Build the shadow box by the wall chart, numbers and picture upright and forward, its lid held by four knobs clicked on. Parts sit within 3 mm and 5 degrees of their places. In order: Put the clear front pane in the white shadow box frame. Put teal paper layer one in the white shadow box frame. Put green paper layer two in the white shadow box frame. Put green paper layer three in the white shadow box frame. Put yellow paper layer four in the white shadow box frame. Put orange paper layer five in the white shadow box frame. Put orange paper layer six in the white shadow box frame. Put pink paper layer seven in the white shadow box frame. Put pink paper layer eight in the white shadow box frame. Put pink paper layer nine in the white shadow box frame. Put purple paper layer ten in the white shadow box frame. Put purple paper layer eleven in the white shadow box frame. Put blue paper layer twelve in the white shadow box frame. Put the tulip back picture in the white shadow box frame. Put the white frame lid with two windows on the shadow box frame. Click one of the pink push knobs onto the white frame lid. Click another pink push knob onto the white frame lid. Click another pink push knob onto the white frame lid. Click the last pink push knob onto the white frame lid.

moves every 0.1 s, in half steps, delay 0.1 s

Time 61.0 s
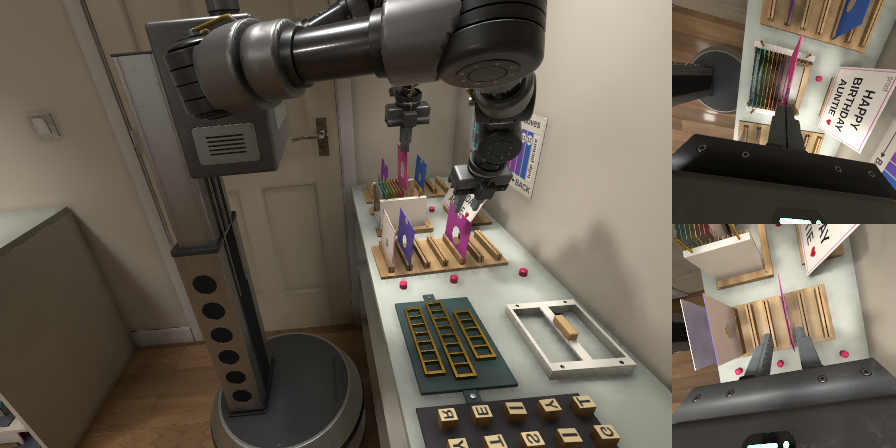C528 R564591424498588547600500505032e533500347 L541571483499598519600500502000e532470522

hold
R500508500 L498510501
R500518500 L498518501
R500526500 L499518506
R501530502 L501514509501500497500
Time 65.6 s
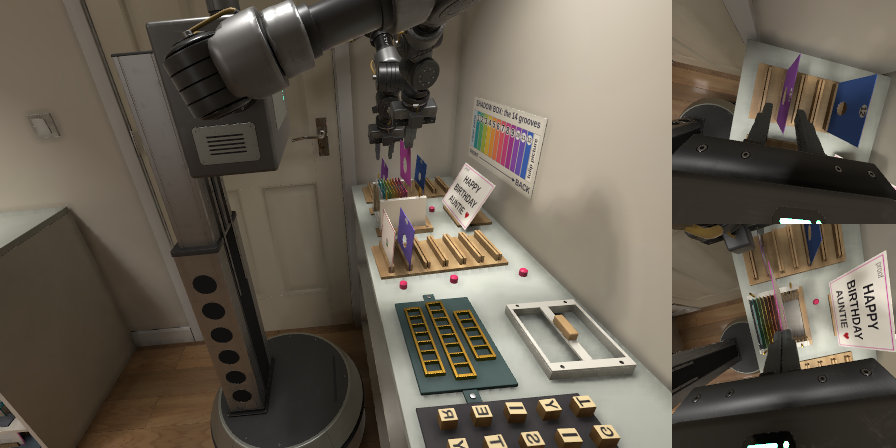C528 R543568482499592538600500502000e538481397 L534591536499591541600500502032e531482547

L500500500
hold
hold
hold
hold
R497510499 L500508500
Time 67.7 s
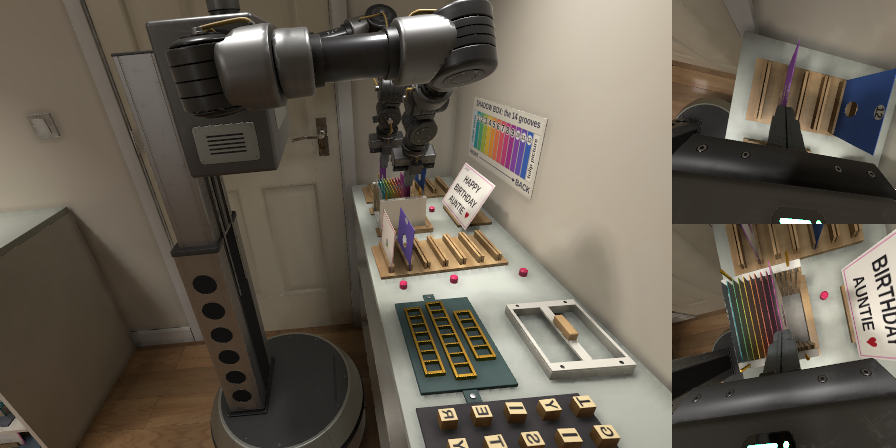C528 R543596480500588547600500501000e542505392 L534599536499591541600500502000e533491548

R499504498
hold
hold
hold
hold
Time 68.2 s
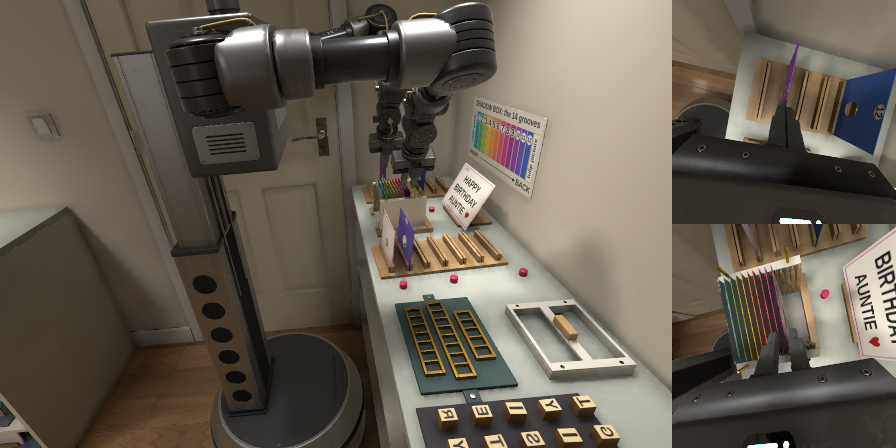C528 R543597480500588547600500502015e542506392 L534599536499591541600500502000e533491548

R499482498500500500517 L500484500
R497468492 L500464500
R493464462e500464462 L500440500
R486474429e499470434 L497424499
R481486406500498500500e496478415 L499406498
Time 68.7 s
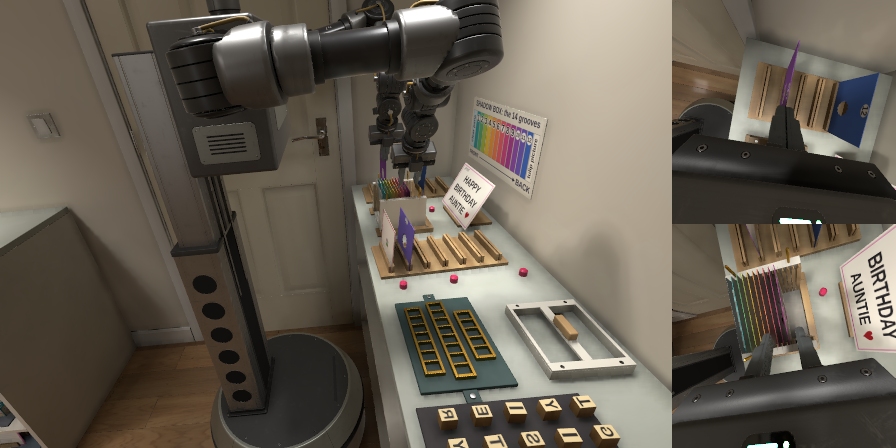C528 R542591475500588547600499501032e542502389 L534590536499591541600500502000e531486549

R479496395 L500396496
R478502393501498502500 L501394487e462412500
R477502396501498502500 L506402475e463404471
R477502396 L513428445498500501500e479424445
R479502395498498501500 L519456414496500500500e500456432
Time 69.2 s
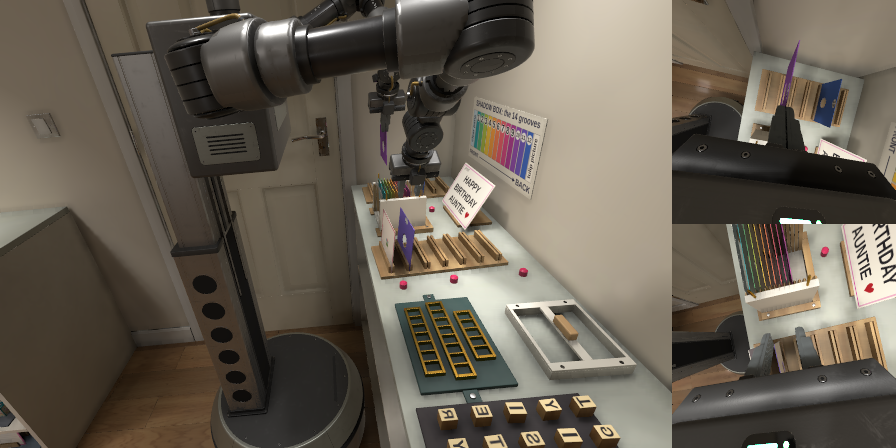C528 R536590448499588548600500503032e539499363 L535564532499591541600500502000e522463549

R480502397 L525480397494500502500e516486424
R481502403501498502500 L528494395494500499500e523500420
R485502424501498502500 L525502394494500499500e523508417
R488502451 L523502393494500499500e519510417
R492500476498498501500 L523502393493500500500e513510419
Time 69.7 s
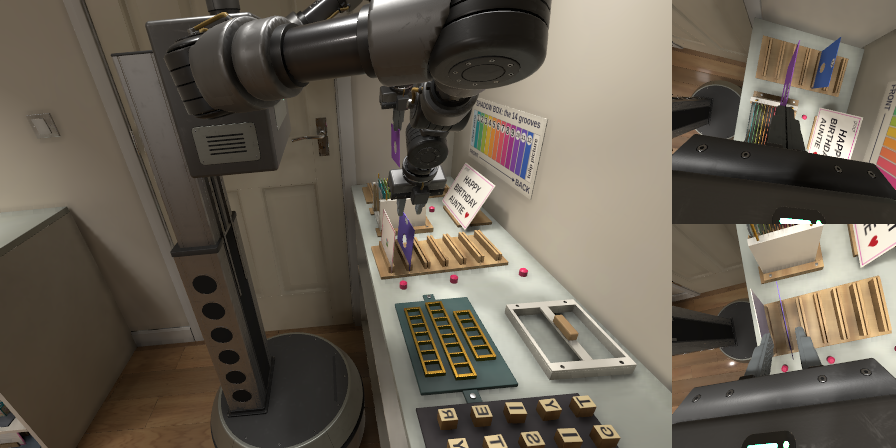C528 R531591425498588548600500504032e529498339 L541561505499593536600500502000e525458529

L524506400493500500500
R501500502 L521524421
L514542447497500499500
L506548472
L502540492
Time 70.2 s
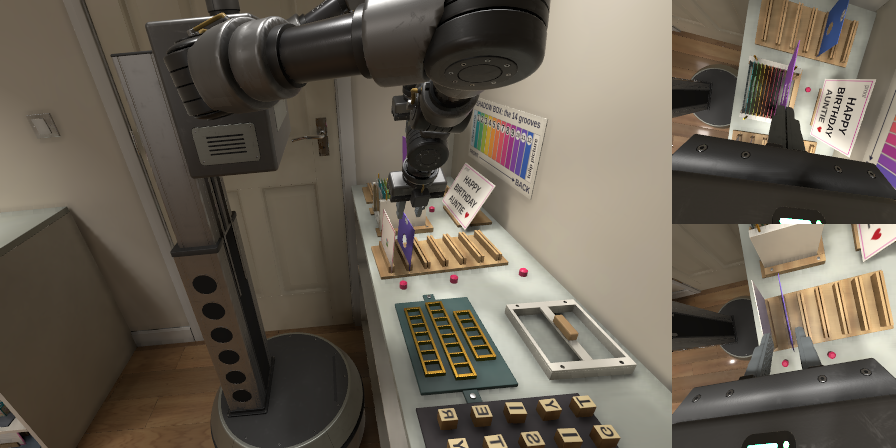C528 R531591423497588547600501505032e527498336 L545566484499594533600500502000e529464510

L498522501
L499508503
hold
hold
hold
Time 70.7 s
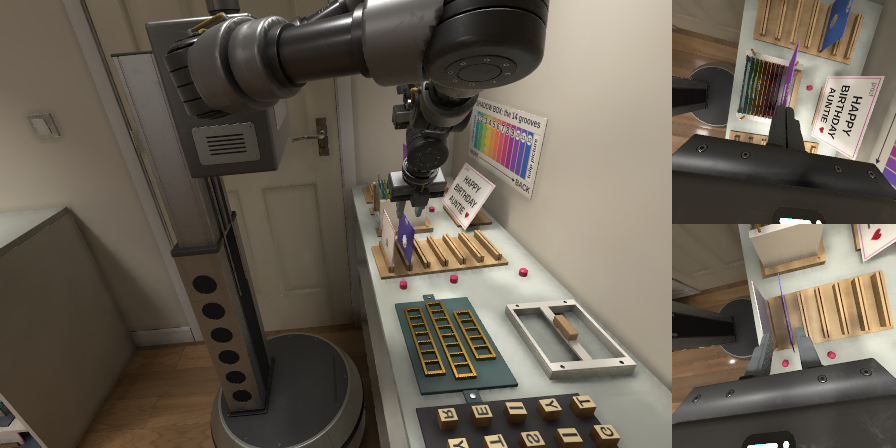C528 R531591423497588547600501505032e527498336 L545571484499595533600500502000e531469509

R500508500 L500510500
R500516500 L498518501
R500526500 L499520506
R500530500 L501514509
R497528499 L502514506
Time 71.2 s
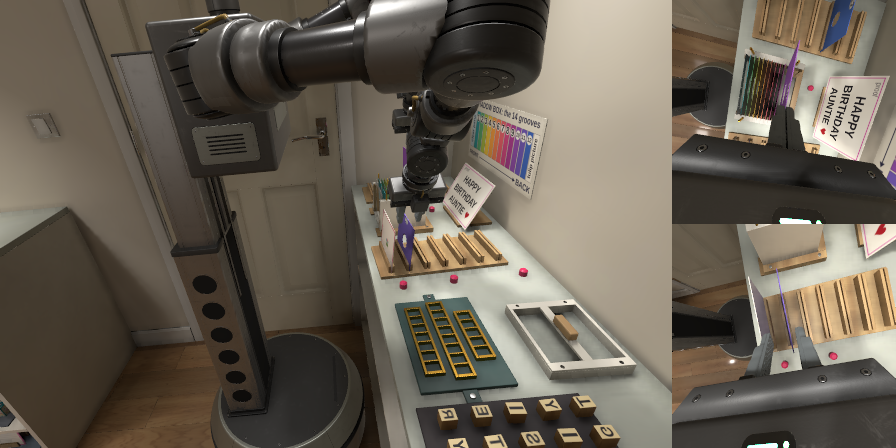C528 R531595423497588547600501505032e528501337 L545574485499595533600500502000e532471509

R497520499 L500520500
R500512500 L498528494504500500500
R500504500499500498468 L500536488509500499500e505526452
L500544486512500500500e505534445
R499500498500500500500 L500548488510500501500
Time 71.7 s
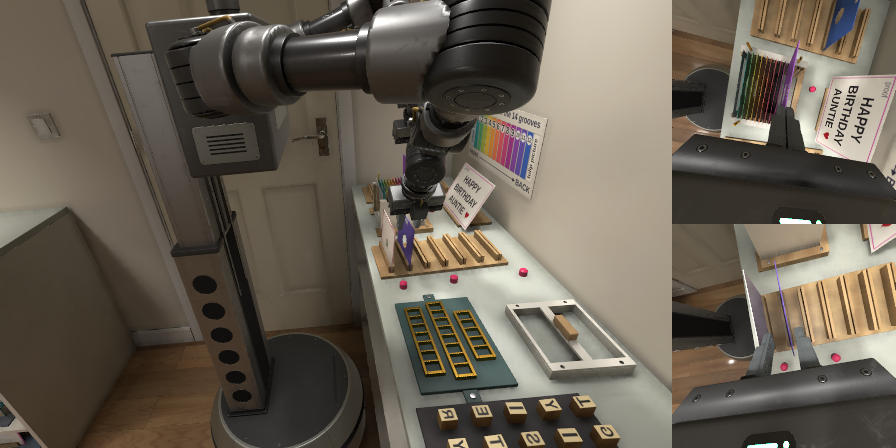C528 R531599423498588547600500505022e528505337 L545581483499593537600500502000e533475505

L498554494506500501500
L502556499
L501550502
L500540500
L499524498
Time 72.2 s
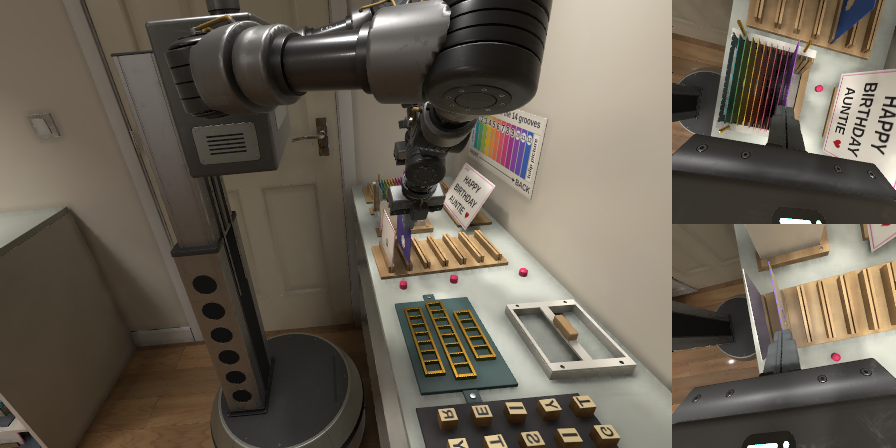C528 R531599423497588547600500505000e528504337 L546594482499592540600500502000e535487497

L500512500502500499515
L500504500
hold
hold
hold
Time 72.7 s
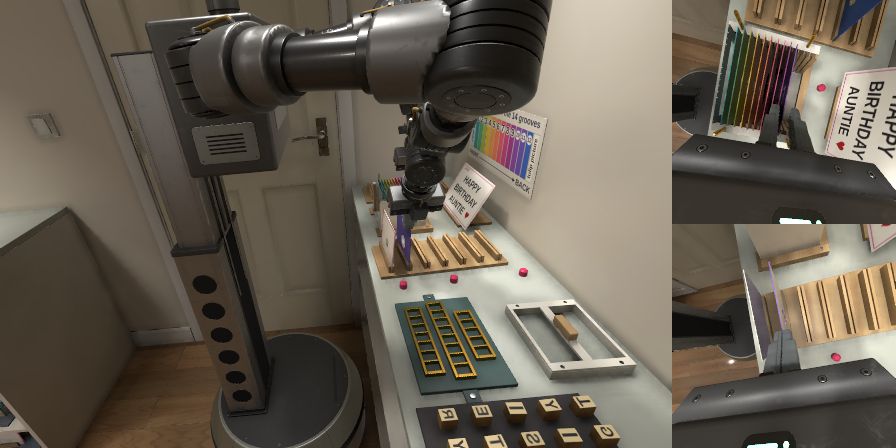C528 R530599423497588547600500505000e528504337 L545597482499591541600500502015e536490496

hold
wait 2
R500484500 L499484503500500500517
R500464500 L504468510
R501442502 L515464538497500499500
R499424503e491436496 L525474569496500500500e501466566
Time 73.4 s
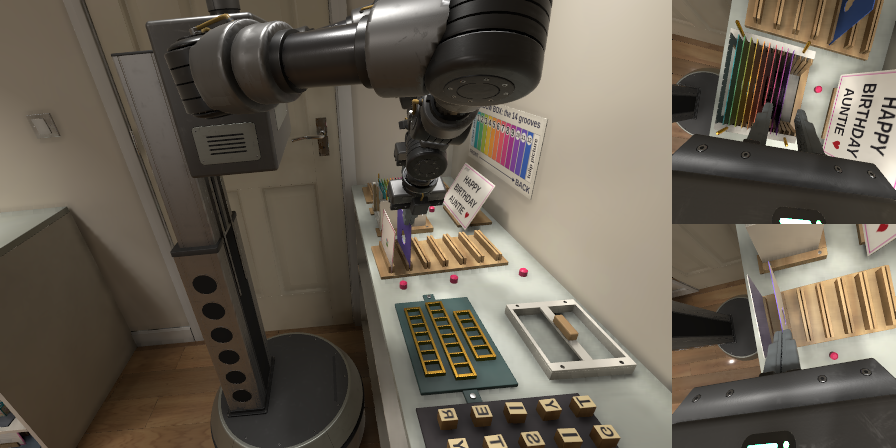C528 R531594422497588547600500505000e528502336 L546593483499591541600500502032e536488497

R499408503 L536488591496500500500
R500398504 L539498599496500500500e505496594
R502396511 L539502599496500500500e504510604
R505400523 L539502599496500500500
R513426551497500499500 L539502599494500499500e493512594
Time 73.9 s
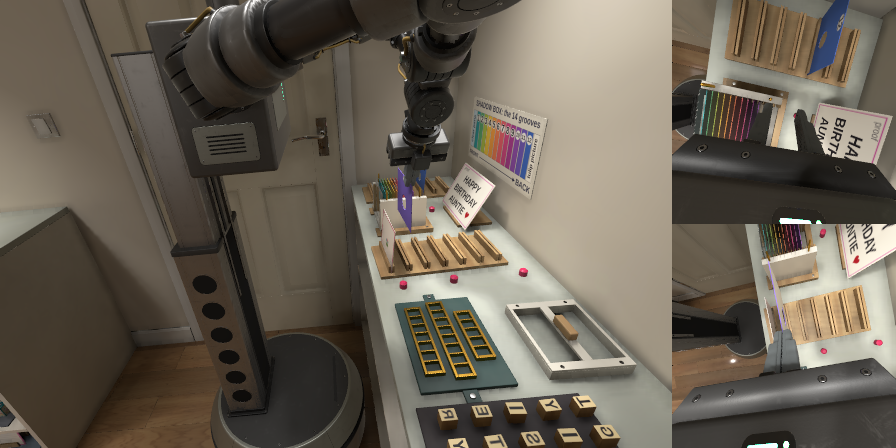C528 R531569424498588547600500505000e523483335 L556591507499593536600501502032e537484519

R521452579496502500500 L539502599494500499500e489514595
R527478599496502500500 L539504599496500500500
R528494605496502500500 L536504595496500500500e485516573
R529502602494502499500 L529502572e486518561
R528500601 L518500548499500498500
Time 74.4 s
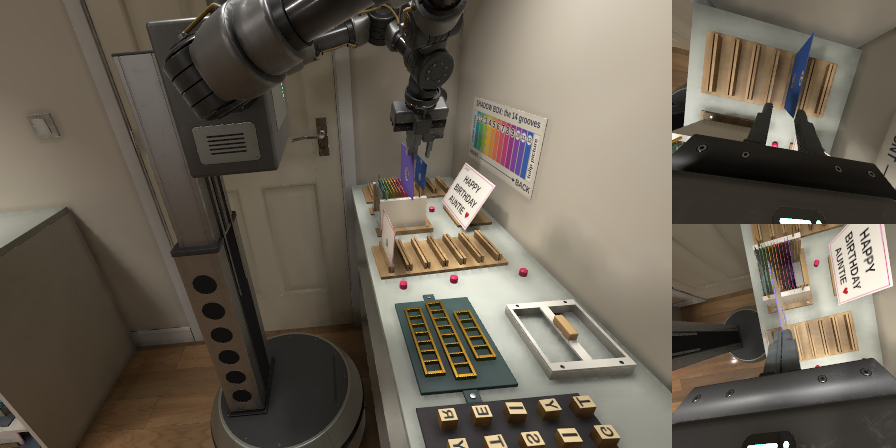C528 R537560446498590544600501503000e530473355 L566592532498595532600501502032e534487542

R525500600497502499500e520494610 L508498521
R526500602497502499500
R530500600496502498500
R529504598494502499500
R521522579
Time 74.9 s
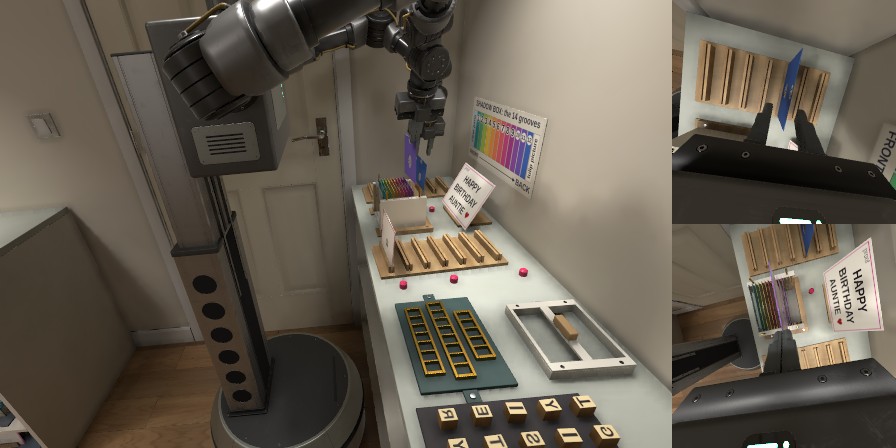C528 R545560472499592540600500502000e535472384 L567591536499595532600500502032e533489547

R514542553
R508548524
R503540505
R501522497
R499508498
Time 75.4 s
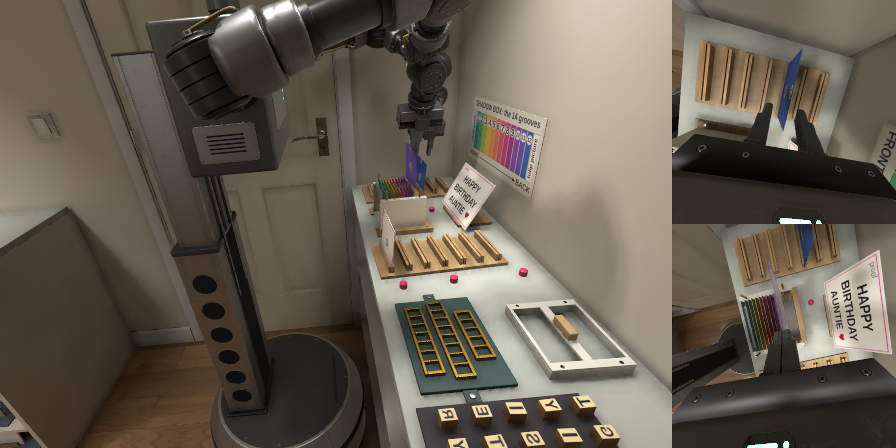C528 R548570482499592539600500502000e537480399 L567591536499595532600500502032e533489547

hold
hold
hold
L500500500
hold
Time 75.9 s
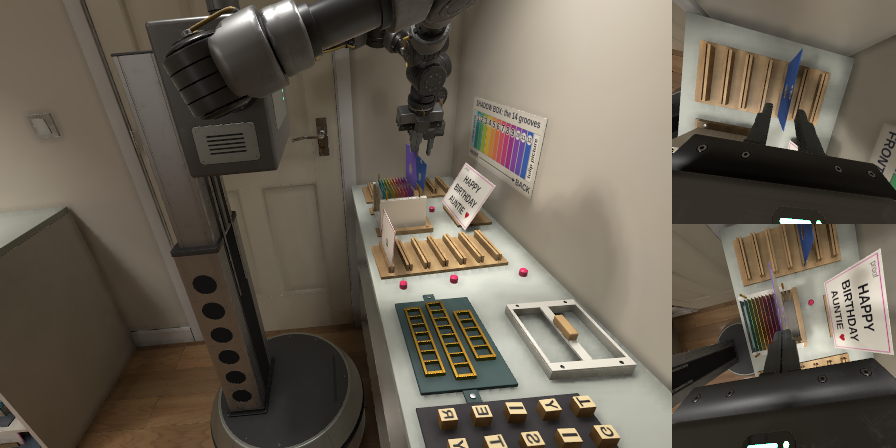C528 R547570482499592539600500502000e537481399 L567591536499595532600500502032e533489547

hold
R502510499 L500508500
R503520498500498500500 L500518500
R502520503 L502526499
R503512508 L502528499
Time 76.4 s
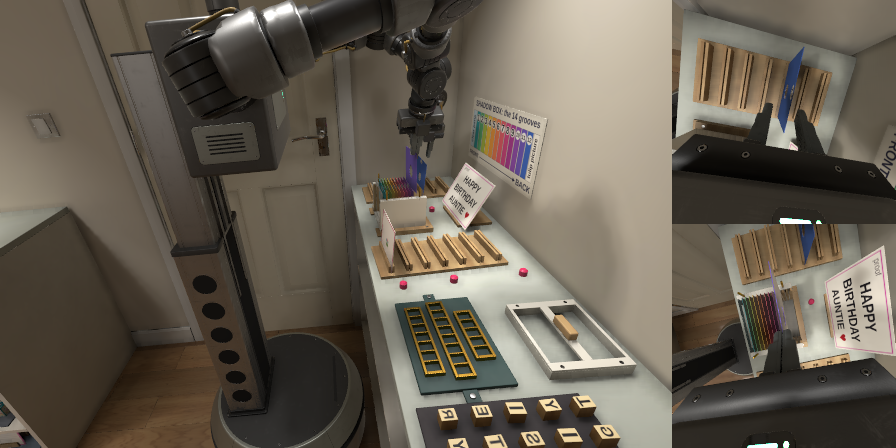C528 R548573482499592539600500502000e538482399 L567594536499595532600500502032e533490547

R500514507 L500526500
R498520501 L499520498
R497528492504500500500 L501510497
R500536486511500498500 L501504497500500500468
R502544485513500499500
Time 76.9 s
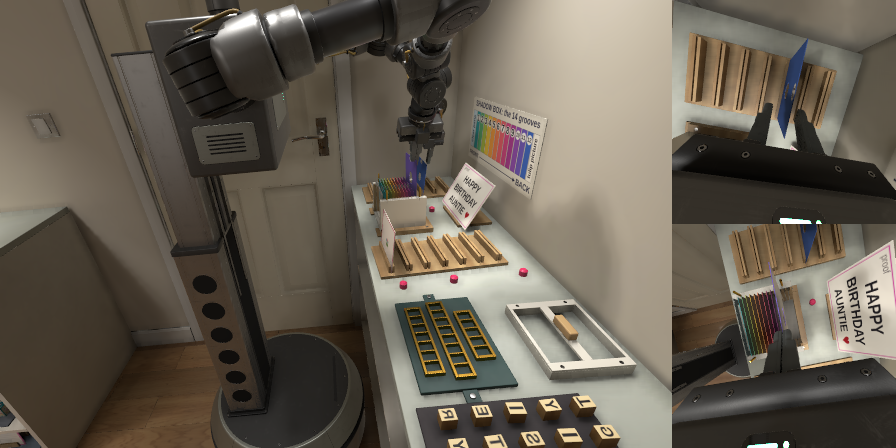C528 R548578482499591541600500503000e539486399 L568599536499595532600500502032e534495546

R500550486512500500500 L499500498
R499556491
R499556498e504536502
R499550503
R499538503
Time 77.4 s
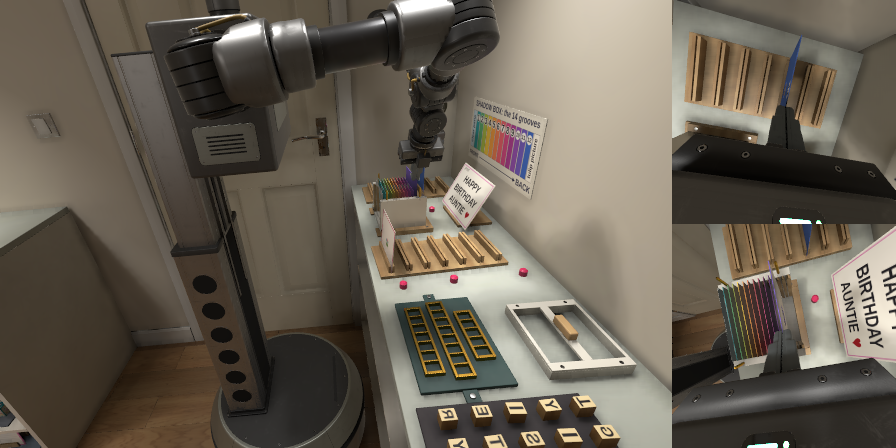C528 R548592480499588547600499503000e541498394 L568599536499595532600500502000e534495546

R500524500
R499512498500500500515
R499504498
L500500500
R500500500
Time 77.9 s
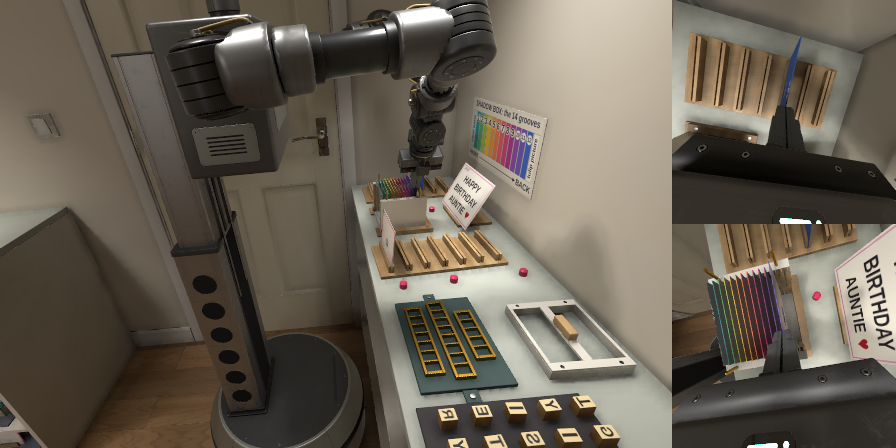C528 R548597480499589546600499503008e542502395 L568599536499595532600500502000e534495546

hold
hold
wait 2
R498482497500500500517 L500484500
R495464489 L500464500
R481464458 L500438500
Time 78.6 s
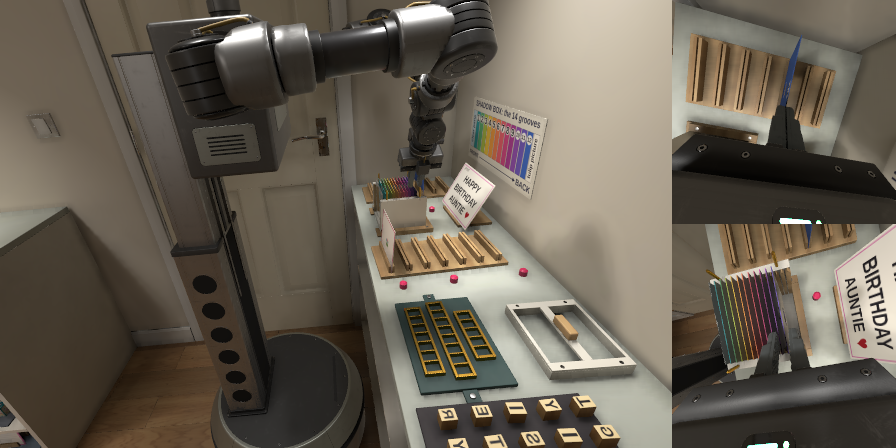C528 R548595480499589546600499503022e541501395 L568597536499595532600500502000e534494546

R462476425 L497418499
R453490402500498500500 L499402498e482430505
R450498394 L500392496e478422499
R448502395501498502500 L496392486
R448502395501498502500 L490402469e479426478
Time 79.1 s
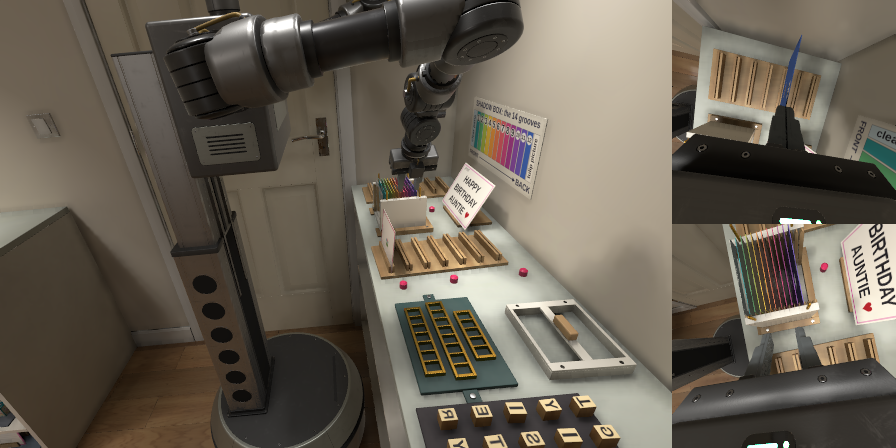C528 R537590458499588547600499503032e541495376 L568574536499595532600500502000e530479548

R449502397 L479432440498500501500e485436462
R449500397501498502500 L472460414496500500500e496458455
R449502397e462512391 L466482396496500500500e505480452
R454502404e454524389 L466494394496500500500e509490447
R463502422e458520411 L465500392493500500500e506482435
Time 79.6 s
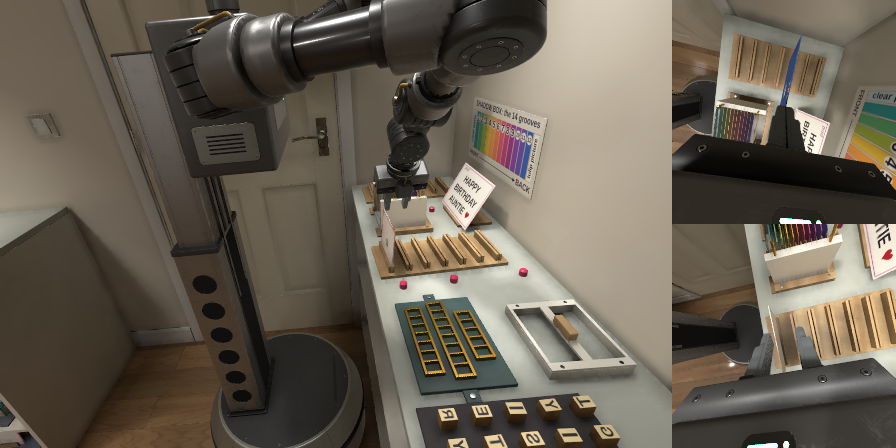C528 R524591432498588548600500504032e534496349 L561561516500596529600500502000e527466539

R474502448500498500500e468508442 L464502395493500500500e504482431
R487502475e484502475 L463500396494500502500e505490433
R496500493 L466504401494500502500e508504438
L475522419e512516448
L483542442496500500500
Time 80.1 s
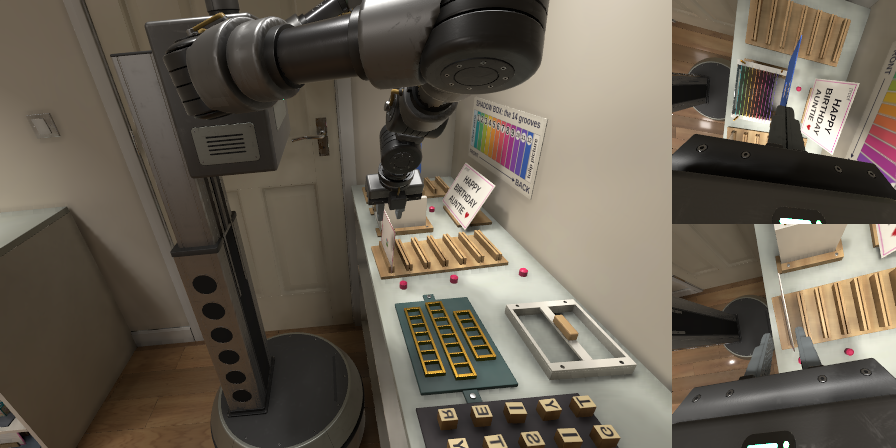C528 R519591422498588548600499505032e526499335 L552561489499597525600500502000e528463522

L490548469
L495542489
L498524501
hold
hold
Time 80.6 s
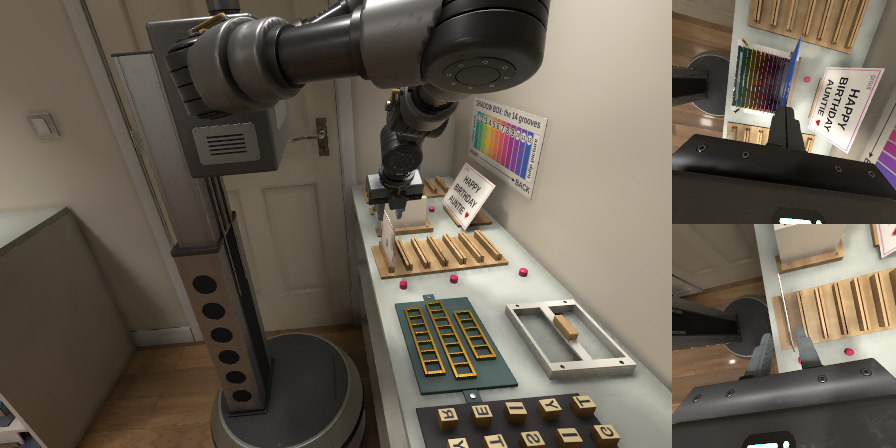C528 R519591422498588548600500505032e526499335 L550571484499597523600500502000e532470516

L500500500
hold
hold
hold
R500508500 L500510500
R500518500 L499518498501500497500
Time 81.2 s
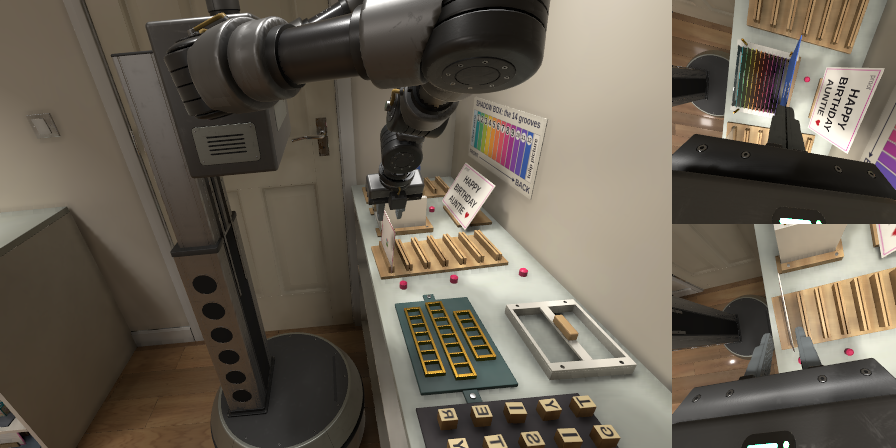C528 R519591422498588548600500505032e527499335 L550571484499597523600500502000e532470516

R500526500 L499520503
R502530499498500501500 L500514507
R500528500 L500514507
R500522500e501528497 L499520503
L501528494506500501500
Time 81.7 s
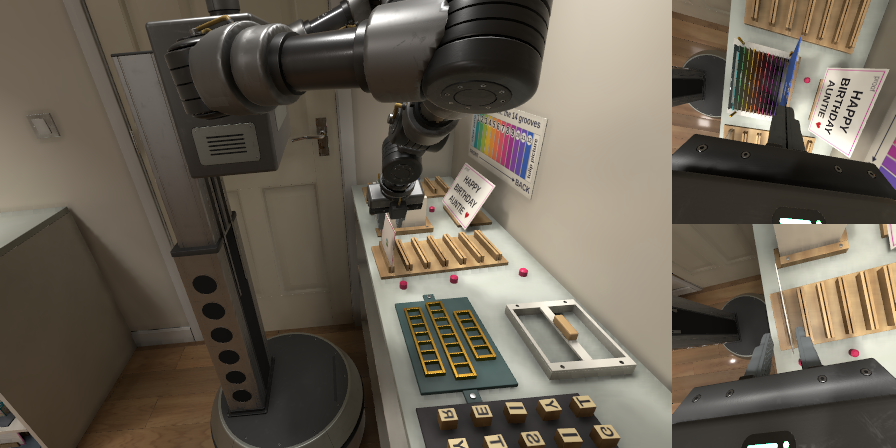C528 R519597422497588547600500505032e527504336 L550575484500597524600499502000e533473516

R499504498500500500468 L501534487511500503500
L502544485513500501500
L500550486512500500500
L500556493e507540462
L499556498502500499500
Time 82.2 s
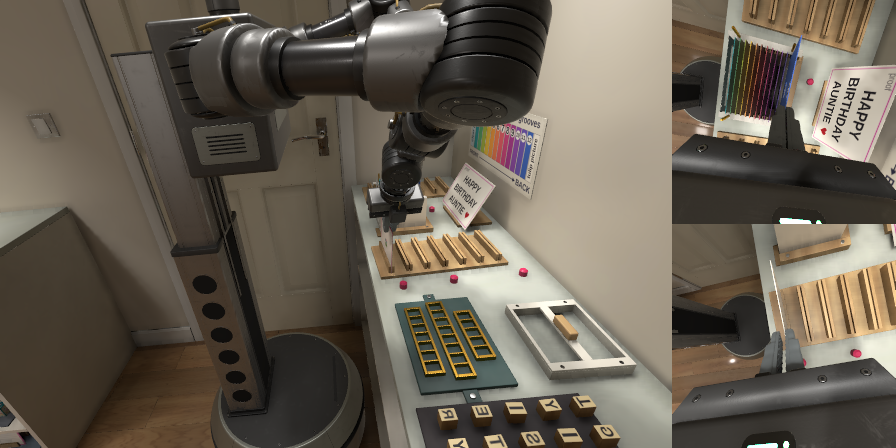C528 R519599422497588547600500505001e527507335 L550585482499595531600500502000e536482507

L498550501
L498540501
L500526500500500500500
L500514500500500500515
hold
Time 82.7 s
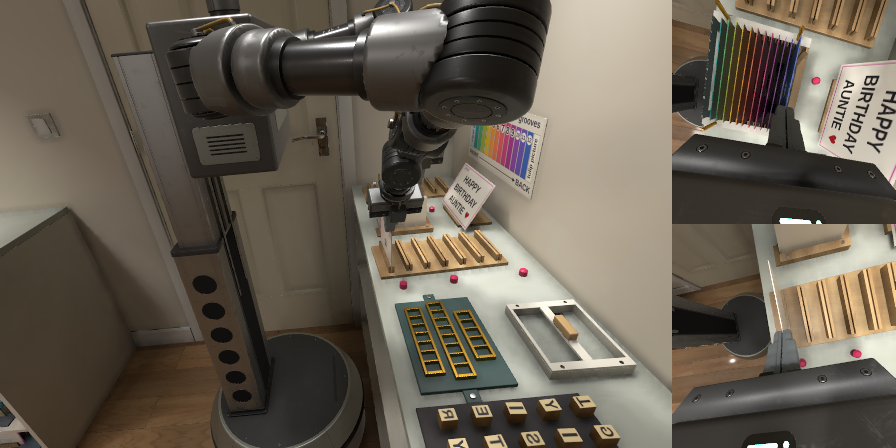C528 R519599422497588547600500505000e527507335 L550597482499595532600500502000e537490503

hold
hold
hold
hold
R500482500 L500482500
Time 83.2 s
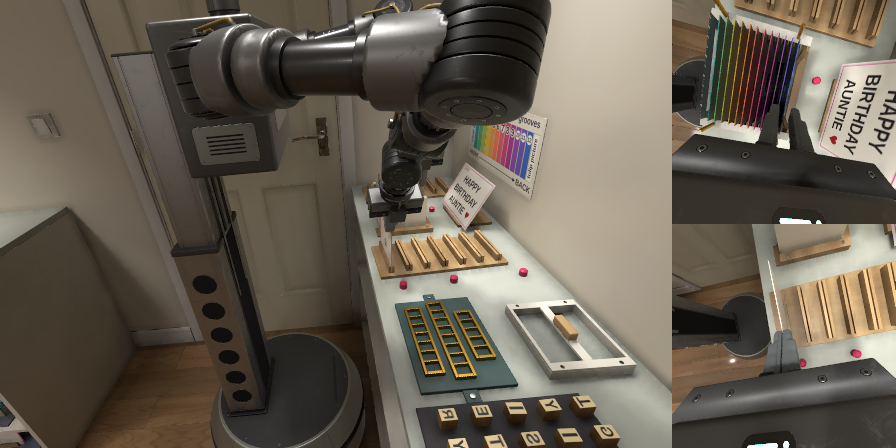C528 R519599422497588547600500505000e527507335 L550597482499595532600500502015e537491503

R500462500 L504466507
R500436500 L518462536497500499500
R498418501 L533470567494500499500
R500400504e485410498 L544480588493500500500
R502394506e479402501 L548490595493500500500e499498595
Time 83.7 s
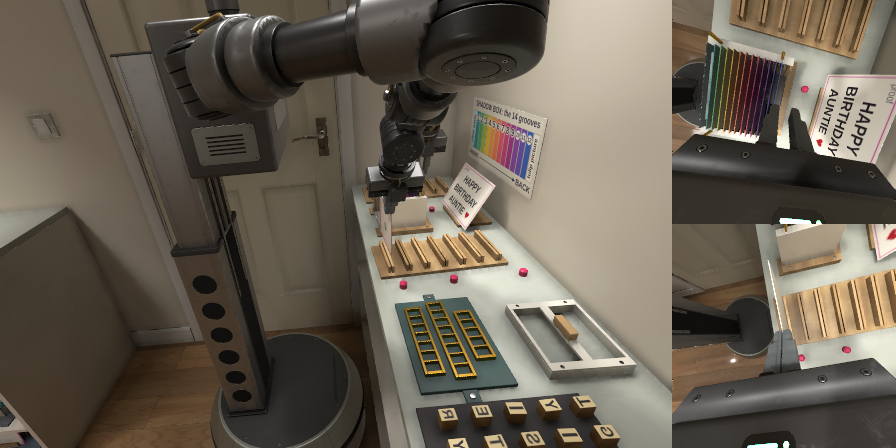C528 R519584422497588547600500505000e526497334 L555590491500595530600499502015e537485511

R508392516 L550494598493500500500e495506598
R516400530 L549496597493500500500e491508591
R532430558497500499500 L551496596493500500500e488514586
R543464584496502500500 L551494596493500500500e487516577
R553488599496502500500 L551496600493500500500
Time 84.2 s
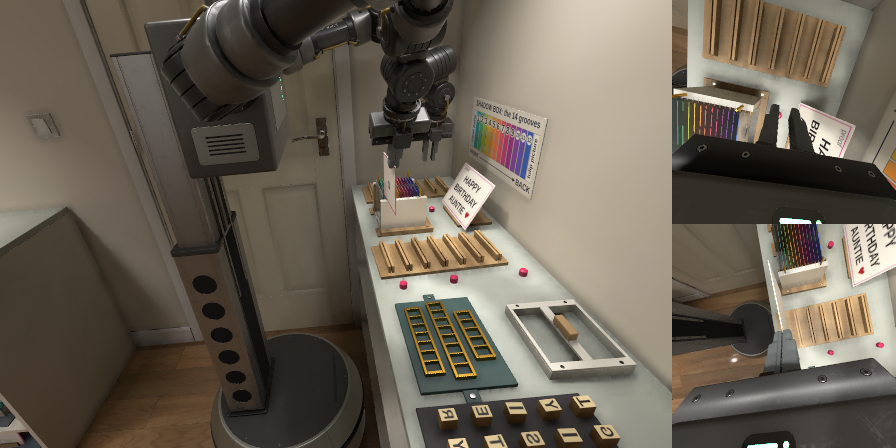C528 R524561430498589546600500505000e523474339 L568588515499597523600500502015e535486535

R555496602496502500500 L550496598493500500500e485516562
R556500600494502499500 L550494594493500500500e485518555
R552500597 L544494585494500499500
R551500596497502499500 L534494566496500498500
R554502596497502499500 L524496546496500498500e496516519
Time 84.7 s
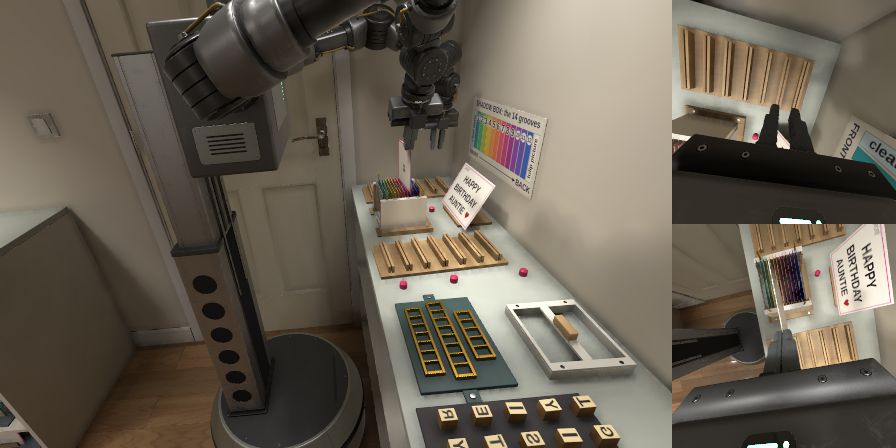C528 R538560457498591542600501504000e533471368 L581587540499599517600501502015e532490550

R555502598496502498500 L514498522e497514514
R552504595496502498500 Le499508506
R543520579
R531540554499502498500
R518548524 L499496498
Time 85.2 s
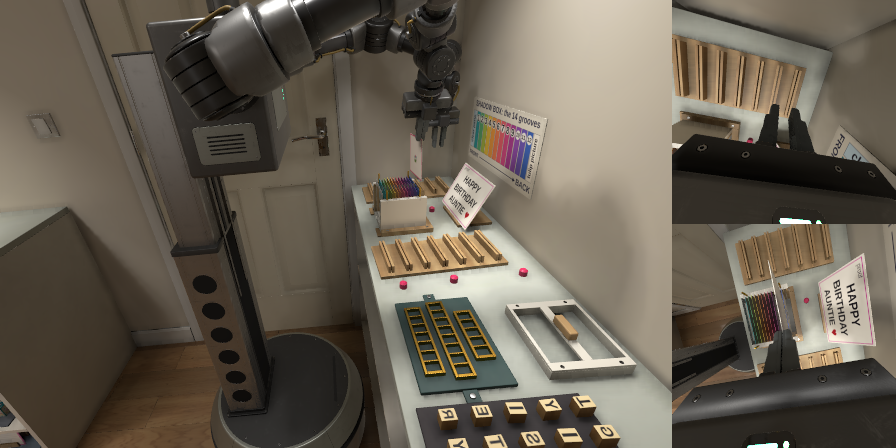C528 R551563480499592539600501502000e536475394 L583587544500599515600500502015e531493552

R509542506
R502526499
R499510498
hold
hold
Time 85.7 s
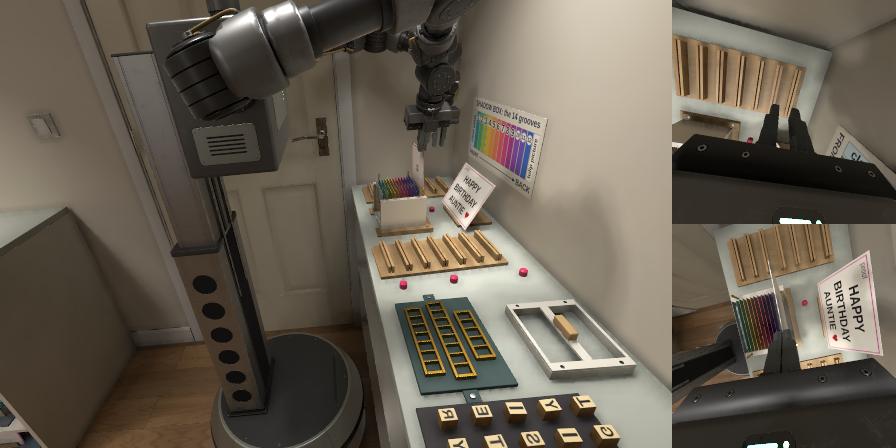C528 R552570482499592539600500502000e538481399 L583587544500599516600500502015e531492553

hold
hold
R500510500
R498518501
R499518506
R501512509
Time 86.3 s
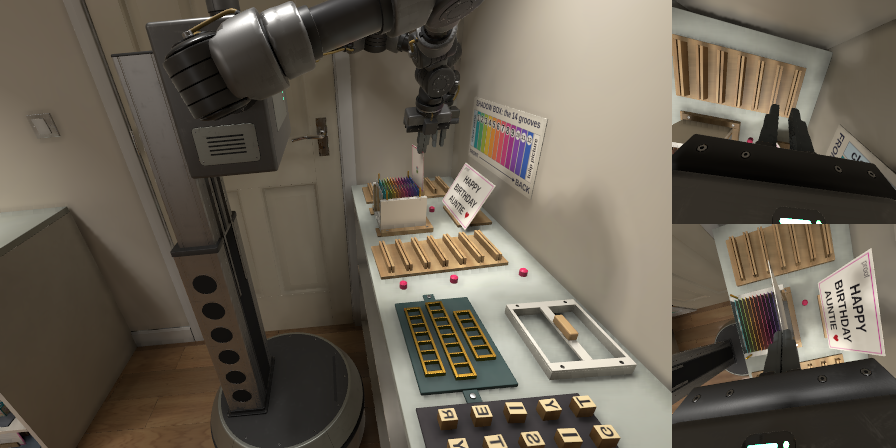C528 R552572482499592539600500502000e538483399 L583587544500599516600500502015e531492553

R499516506 L500500500
R498520501
R500530493504500500500
R500536486511500498500
R499544484513500499500e512536466
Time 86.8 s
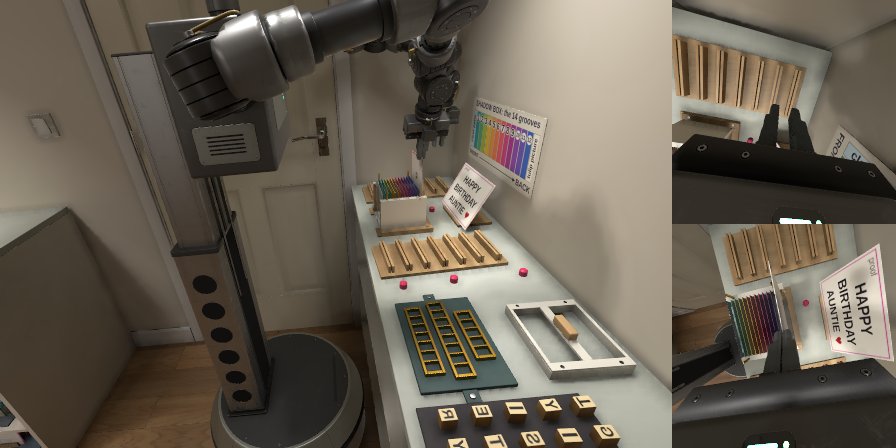C528 R552577483500592539600500502000e539487400 L583587544500599516600500502015e531492553

R499550487512500500500
R500554493
R499556498
R500550500
R500540500
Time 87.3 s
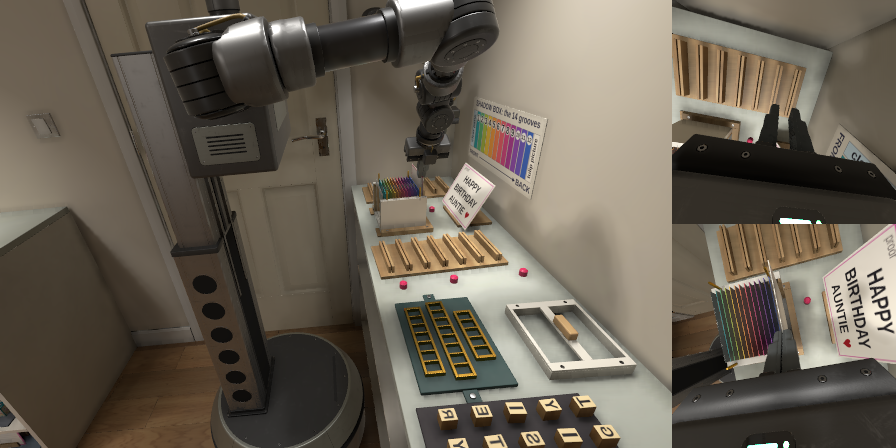C528 R552591480500589546600499502000e541497395 L583587544500599516600500502015e531492553

R500524500
R500512500500500500515
hold
hold
hold
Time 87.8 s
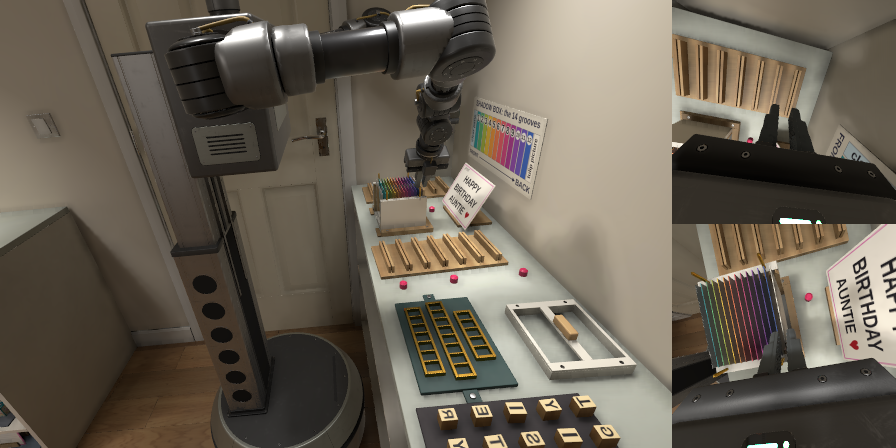C528 R552597480500589546600499502015e541502396 L583587544500599516600500502015e531492553

hold
hold
R499482498500500500523
R501464494
R506454472
